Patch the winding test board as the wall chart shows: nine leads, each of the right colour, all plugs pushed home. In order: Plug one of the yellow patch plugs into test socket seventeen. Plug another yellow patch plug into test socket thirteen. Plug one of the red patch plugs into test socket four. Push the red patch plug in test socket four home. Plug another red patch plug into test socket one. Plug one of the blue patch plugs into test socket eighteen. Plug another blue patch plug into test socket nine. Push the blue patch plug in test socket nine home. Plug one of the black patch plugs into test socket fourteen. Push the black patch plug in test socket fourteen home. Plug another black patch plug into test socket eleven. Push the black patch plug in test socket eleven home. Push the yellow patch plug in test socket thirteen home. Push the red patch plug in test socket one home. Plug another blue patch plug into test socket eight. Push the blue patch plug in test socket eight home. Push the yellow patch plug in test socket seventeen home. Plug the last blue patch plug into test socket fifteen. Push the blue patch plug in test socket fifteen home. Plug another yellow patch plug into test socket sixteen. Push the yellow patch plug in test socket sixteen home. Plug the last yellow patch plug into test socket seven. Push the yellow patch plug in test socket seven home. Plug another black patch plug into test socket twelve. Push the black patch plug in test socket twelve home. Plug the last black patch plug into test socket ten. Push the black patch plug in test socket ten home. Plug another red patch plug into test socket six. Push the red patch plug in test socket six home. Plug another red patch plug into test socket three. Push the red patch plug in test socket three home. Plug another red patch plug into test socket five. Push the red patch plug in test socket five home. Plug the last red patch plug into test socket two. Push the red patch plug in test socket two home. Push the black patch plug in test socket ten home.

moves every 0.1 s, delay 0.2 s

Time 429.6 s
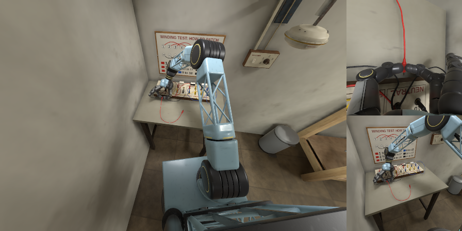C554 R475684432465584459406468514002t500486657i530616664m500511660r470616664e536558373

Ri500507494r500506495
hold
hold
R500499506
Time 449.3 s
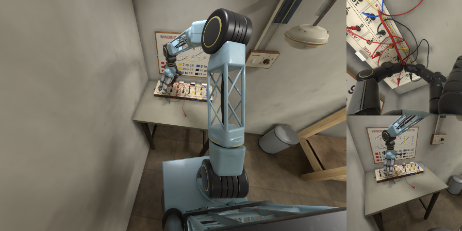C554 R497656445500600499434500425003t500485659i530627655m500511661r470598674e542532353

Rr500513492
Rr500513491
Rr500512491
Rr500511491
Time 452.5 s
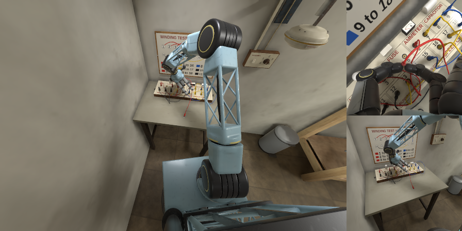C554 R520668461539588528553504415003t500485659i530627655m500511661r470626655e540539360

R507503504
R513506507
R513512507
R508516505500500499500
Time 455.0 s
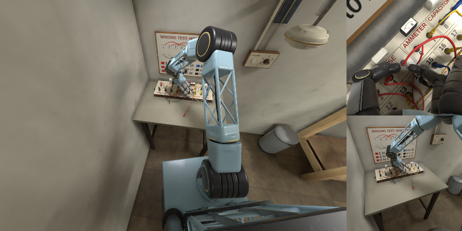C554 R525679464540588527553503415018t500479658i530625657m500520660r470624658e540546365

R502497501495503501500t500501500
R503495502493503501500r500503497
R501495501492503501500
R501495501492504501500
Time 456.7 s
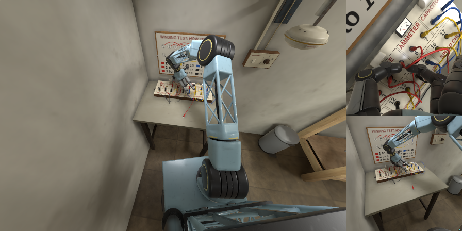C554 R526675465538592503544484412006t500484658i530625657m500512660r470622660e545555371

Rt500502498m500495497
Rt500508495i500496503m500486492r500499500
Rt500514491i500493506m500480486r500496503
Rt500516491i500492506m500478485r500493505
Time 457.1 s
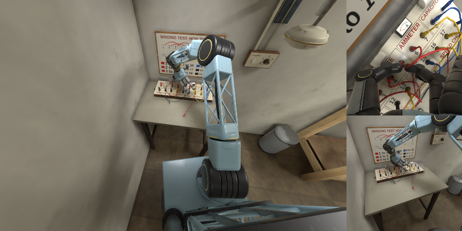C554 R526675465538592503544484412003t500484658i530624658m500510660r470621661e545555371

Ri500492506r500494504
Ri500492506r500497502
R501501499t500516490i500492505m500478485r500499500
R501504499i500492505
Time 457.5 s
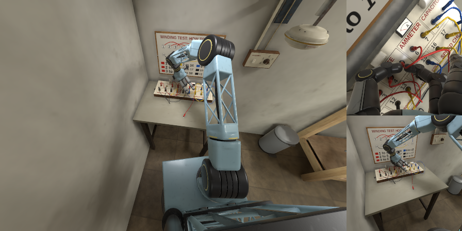C554 R526675465538592503544485412002t500484658i530613666m500509660r470607671e545555371

R501506499i500492505r500502498
R501509499i500492505
R501511498i500492505
R501512498t500516491i500493504
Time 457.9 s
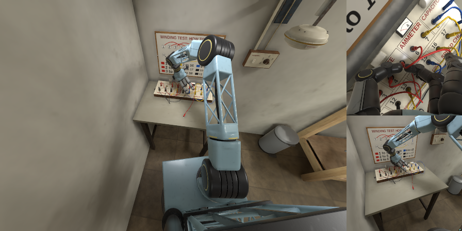C554 R526675465538592504544485412002t500484658i530604672m500510660r470603674e544555372

R502512499
hold
hold
R501504498t500514492i500502499m500480487r500503498
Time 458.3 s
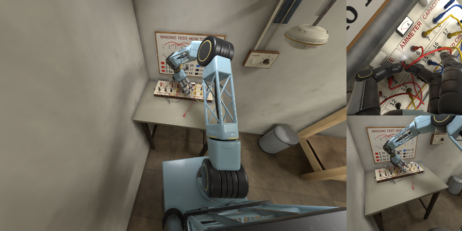C554 R526677466538592504544485412002t500484658i530598675m500510660r470602674e544556372

R501501498t500506496i500513493m500492494r500514491
R501500498t500496500i500517490m500506499r500521485
Rt500493501i500522484m500511501r500518487
Rt500493501m500513501r500510492
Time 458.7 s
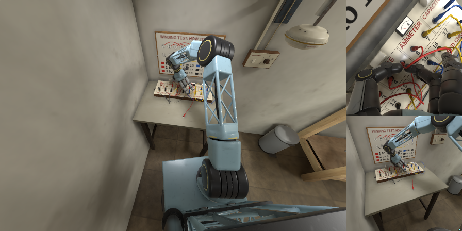C554 R526676465538592503544485412004t500483658i530609670m500510659r470611668e544556372

R500499500501500500500t500495500i500509493m500508501r500505496
R499493501505500502500t500498499i500505496m500503500r500504496
R497485501510500505500
R495476501515500508500r500503497
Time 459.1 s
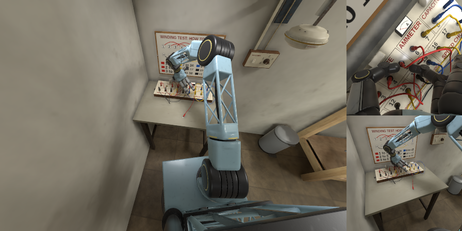C554 R526675465536593508544490411021t500477658i530624658m500521660r470622660e545554370

R494470502517500510500r500503497
R491458507513499512500
R488448509507498514500
R488444501502499515500r500503497
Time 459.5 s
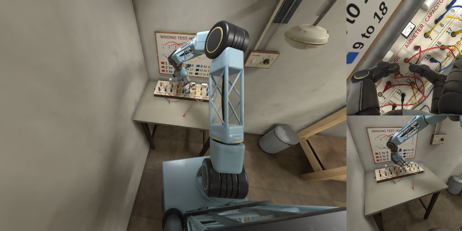C554 R523662467524593526544513411021t500477657i530625657m500521660r470620661e550539359

R491447486499500515500
R497468459495501510500r500503497
R503493436491503505500r500503497
R506507425489505502500r500503497
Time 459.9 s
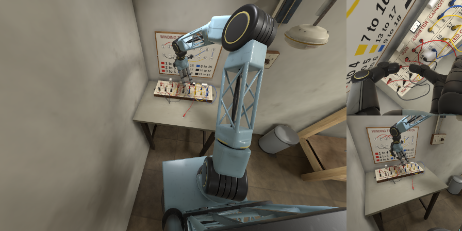C554 R518642460507596526541521411021t500477658i530625657m500521660r470619662e560527347

R507509422488505502500r500503497
R507509422488505502500
R508509423488506502500
R507511423488505502500
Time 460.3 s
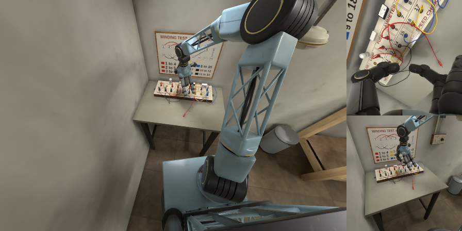C554 R521646423505599510532508406021t500477658i530625657m500521660r470616664e563515331

R508516426488502502500
R506530438489493501500
R505544454491484500500r500506495e517511514
R503550475494479500500e524522531
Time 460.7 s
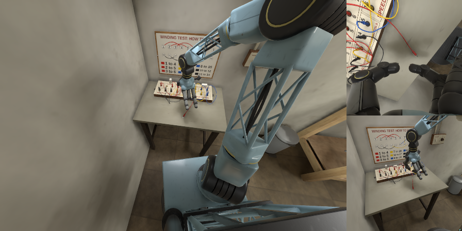C554 R524656394503600497536496407021t500477658i530625657m500521660r470616665e565509320

R502548491497478500500e520526537
R500538498499481500500r500505496e515523532
R499526500500486500500r500505496e513519523
R500513500500493500500r500505496e508511512
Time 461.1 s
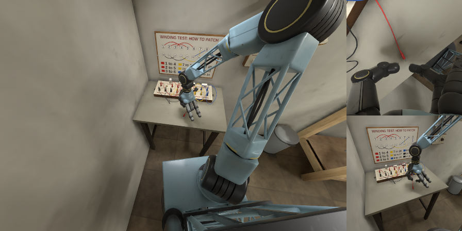C554 R525674389505600494562493422021t500477658i530625657m500521660r470620661e573519333

Rr500504496e503504504
hold
Rr500503497
R501500500
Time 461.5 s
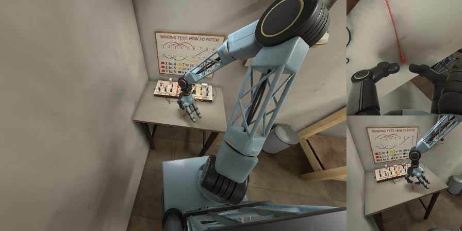C554 R525676390505600494565493424021t500477658i530625657m500521660r470621660e575522337

Rr500503497
Rr500504496
R501500499
hold
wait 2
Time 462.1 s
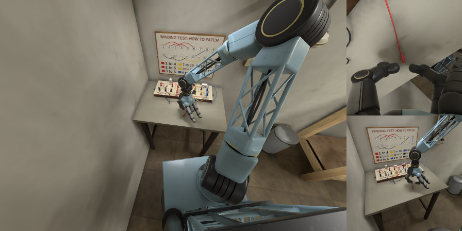C554 R525676389505600494565493424021t500477658i530625657m500521660r470621660e575521336

R499510499t500502500m500497500r500503497e505509509
R498521498i500499500m500497499e511518519
R498530498t500501500i500500499m500499500e516526525
R497532498t500501500i500500499m500498500e511526525
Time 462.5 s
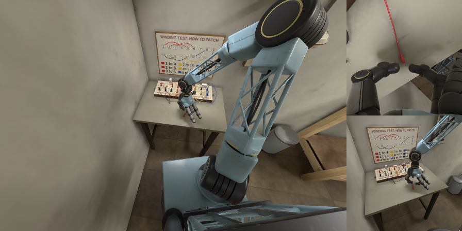C554 R524682389505600494565492424018t500478657i530623658m500519659r470620661e578525340

R498529498t500503499i500497503m500494498r500502499e502519520
R498521499t500499500i500501500m500499500r500504496
R499511499t500500501m500501501r500504496
hold
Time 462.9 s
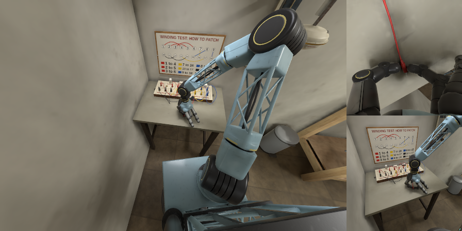C554 R523692389504600495565493424012t500481654i530624658m500516658r470622659e580533349

Rm500503502
Rt500497505m500504502
Rm500501502
Rt500501504m500497502
R501506497
Rt500502503
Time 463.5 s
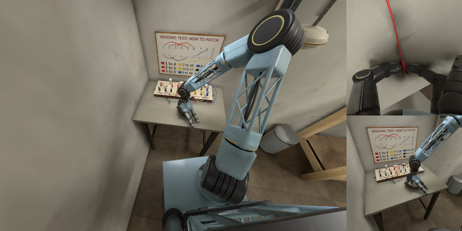C554 R523692389504600495565494424011t500482655i530625657m500516659r470624657e580533349

Rt500502503m500496501
Rt500497503m500501501
Rt500502500i500498502m500493497r500497503
Rt500507498i500495505m500485492r500493506
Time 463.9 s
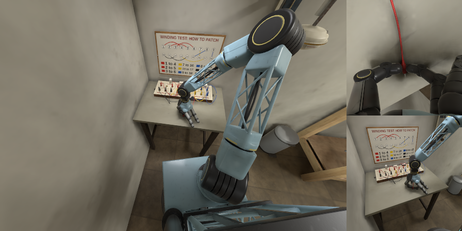C554 R523692389504600495565494424007t500484655i530625657m500513659r470624657e580533349

R501505498t500511496i500491508m500480488r500493506
R502496498i500491507r500492506
R502486498498502499500t500511496i500492506m500481489r500492506
R500474499495509496500t500512494i500492506r500492506
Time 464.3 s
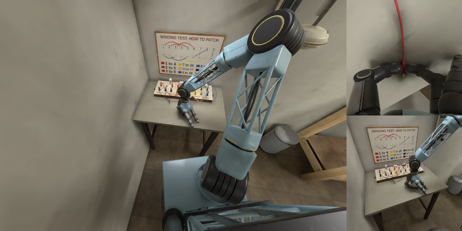C554 R523692389504600495565493424003t500484655i530618663m500510657r470618662e580533348

R498468500492518494500t500513494i500492505m500480489r500492505
R492470504491525493500i500493505m500480488r500492505
R486476508491530493500t500513493m500479487r500492505
R474486514493533493500i500496502r500492505
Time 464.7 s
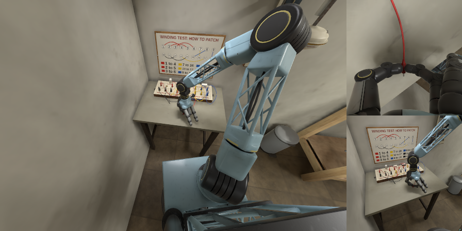C554 R523679389509598484544482412002t500485656i530607670m500511659r470607670e577529345

R465494519496535492500i500501499r500493504
R461498521496536492500i500501499r500496502
R460499522496536492500i500498501
R461499522495536493500r500498500
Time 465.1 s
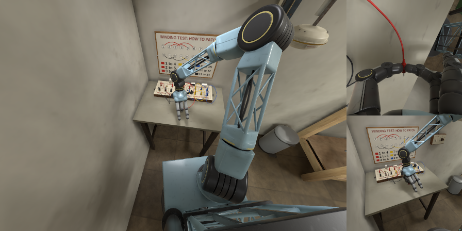C554 R509675395508595471492472404002t500485656i530606671m500511659r470599675e565533353

R461499522495535494500
R462499521494535495500i500497502r500497501
R462499522493536496500
R462498522493536498500
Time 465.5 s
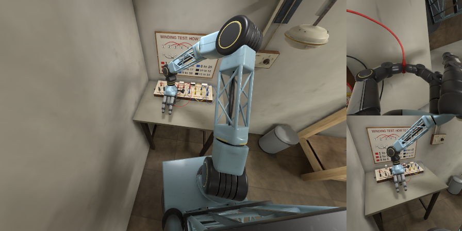C554 R494675404501593462447469421002t500485656i530603673m500511659r470597675e553542362

R462498522492535499500i500500499m500479487
R463498522492535500500
R463500522492535501500i500500499r500499500
R466502523493533502500t500513492i500496502
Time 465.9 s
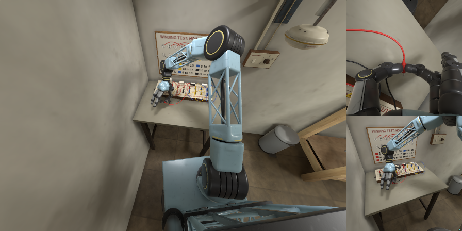C554 R477674413483588455413465464002t500485656i530600674m500511659r470595676e547550368

R471505526494529501500i500494503
R483513528497519496500
R496519528498508492500
R501519523499502493500t500514493m500478486
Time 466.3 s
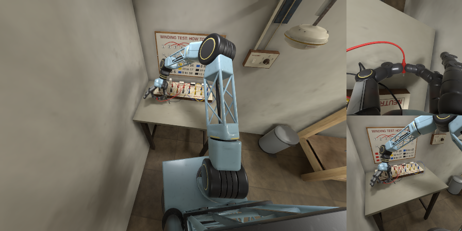C554 R462677426465584459406467512002t500485657i530596676m500511659r470594676e542557373

R503516517500501494500
R503508509501500496500
hold
R500500500
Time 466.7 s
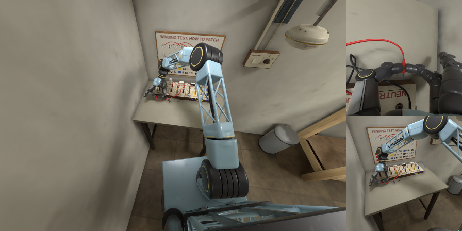C554 R463683433472586458404476514002t500486657i530595676m500511660r470594676e536566377

hold
hold
hold
hold
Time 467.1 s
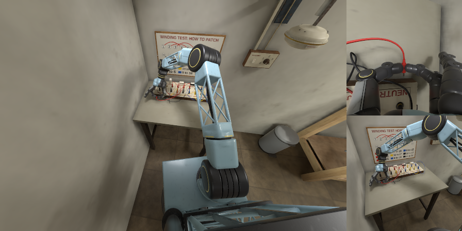C554 R463683433472587458404476514002t500486657i530595676m500511660r470594676e536566376

Ri500512494m500477485r500508496
Ri500514492r500514493
Ri500514492r500514492
Ri500513491r500513492
Ri500513491r500513491
Ri500513490r500511492
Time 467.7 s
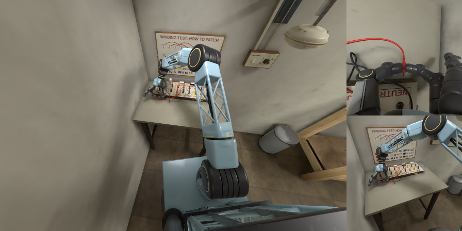C554 R463683433472587458404476514002t500486657i530611667m500511660r470609668e536565376

Ri500511491r500509493
Rr500506495
hold
hold
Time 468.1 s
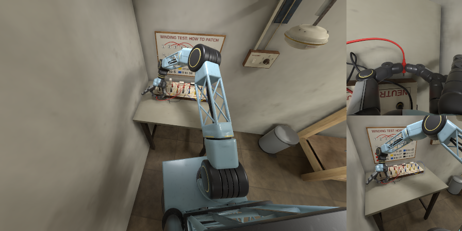C554 R463683433472587458404476514002t500486657i530626656m500511660r470621659e536565376

R501500507
R503499513501500500500
R503496514502501500500
R503492510504501500500
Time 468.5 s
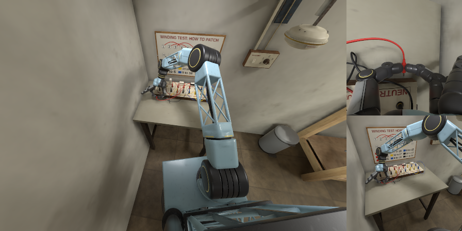C554 R463683435472587459404476514002t500486657i530626655m500511660r470622658e535567377

R504491510507502499500
R504492510510503498500
R503493509513503498500
R502495506515504498500
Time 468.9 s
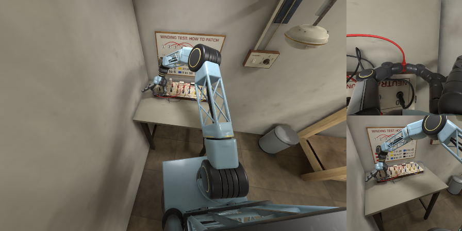C554 R464681439472589465404476514003t500485658i530626655m500511661r470622658e536562375

R501496504516504498500
R501496503515503498500
R501497502514503498500
R501497501512503498500
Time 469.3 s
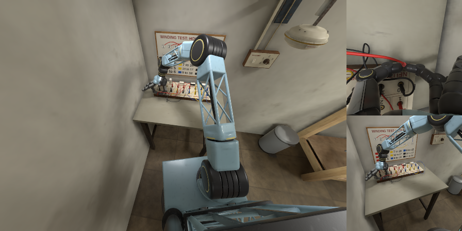C554 R465679442474596489404475514003t500485659i530626655m500511661r470622658e535550367

R500498500507502499500
hold
hold
hold
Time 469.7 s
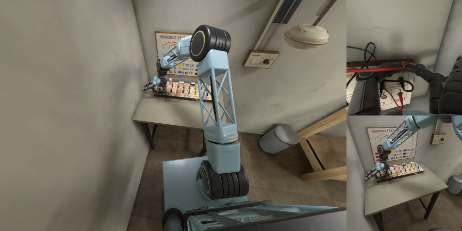C554 R466678443475597500404475514003t500485659i530626655m500511661r470622658e534544363

R502492494502500504500
R503483489503499508500
R505474486502490510500
R503472488499479510500
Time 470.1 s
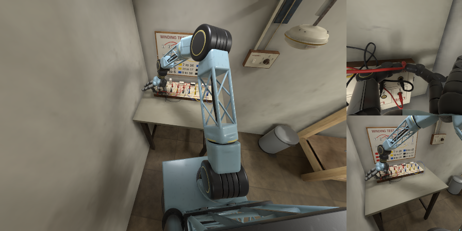C554 R466676441471596502405471514003t500485659i530626655m500511661r470622658e539540360

R501471493495469508500
R500471498493463505500
R501476503493461502500
R503481508493460499500
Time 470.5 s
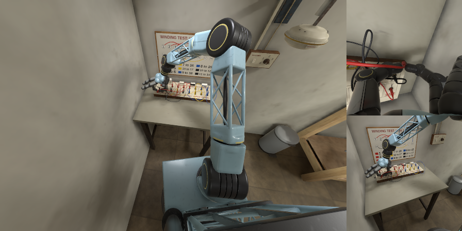C554 R466662437462591484412459476003t500485659i530626655m500511661r470622658e552545364

R505486515495462497500
R506493521496464496500
R508496524498464495500
R509497528501462493500
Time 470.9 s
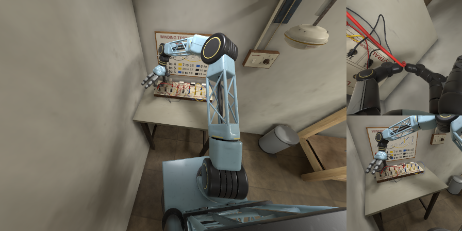C554 R469656442480590462437458435003t500485659i530626655m500511661r470622658e543562375

R509497530504460491500
R510501535507462488500
R510507541511466485500
R508517540515478484500
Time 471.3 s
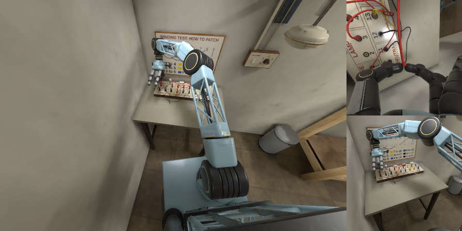C554 R474655454508592462474465410003t500485659i530626655m500511661r470622658e522579380

R505525533518491485500
R503526522517498491500
R501522512513499496500
R501513505508499498500
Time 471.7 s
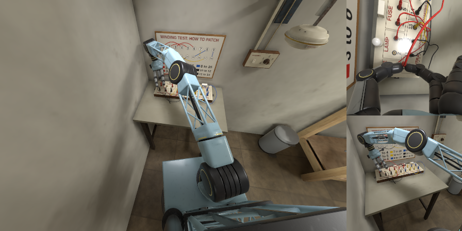C554 R477664471534593489494490401003t500485659i530626655m500511661r470623658e512584379

hold
hold
hold
hold
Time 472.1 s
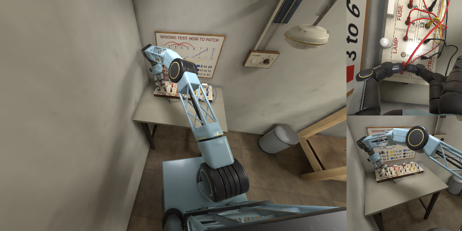C554 R478668472536593496494497400003t500485659i530626655m500511661r470623658e513581378

hold
hold
hold
hold
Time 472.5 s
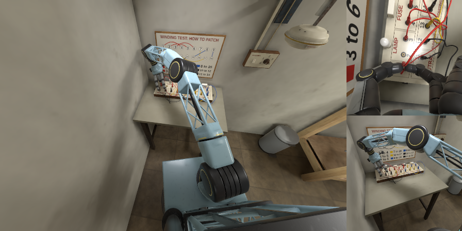C554 R478668472536593496494497400003t500485659i530626655m500511661r470623658e513581378

hold
R508503500500500498500
R515507499500500496500
R514513499500500496500
R509516500
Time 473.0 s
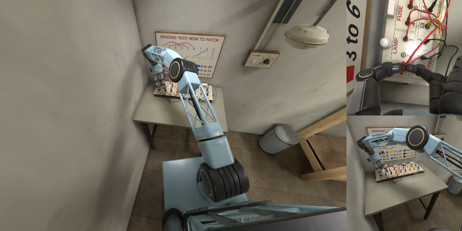C554 R481669472538592496494498400003t500485659i530626655m500511661r470623658e514581378

R504516500499500499500
R501512500
R499509500
R500507500
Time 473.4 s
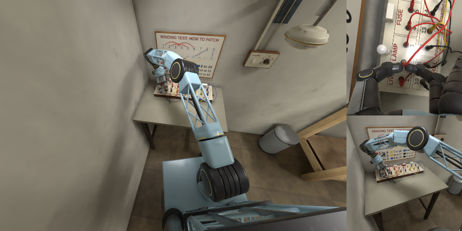C554 R483676472540591495494497400003t500485659i530626655m500511661r470623658e514584379

hold
R500501500
hold
hold
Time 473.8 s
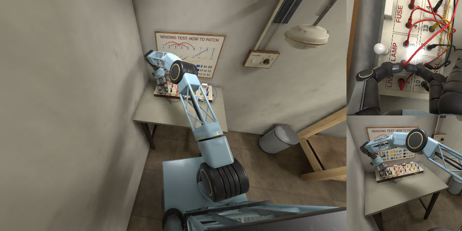C554 R483677472540591495494497400003t500485659i530626655m500511661r470623658e513585380

R500504500
R500507500
R500507500
hold
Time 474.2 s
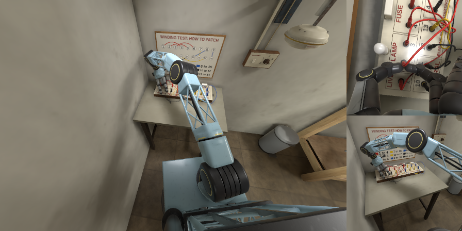C554 R483678472540591495494497400003t500485659i530626655m500511661r470623658e513585380

hold
R500501500t500501499i500498501m500498498r500501500
Rt500497499m500505499
R500500500t500493499i500499501m500509498r500501499
